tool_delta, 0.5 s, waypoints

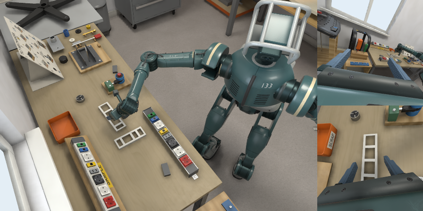R -246 1063 795, -46 78 42, 67 0 74, 78. L 631 857 349, -98 7 -20, -21 -15 97, 110. Base. Camera 1893, -2 78 62, 100 2 0

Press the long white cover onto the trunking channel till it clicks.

R501498541486498519500 L500500500 B500500500
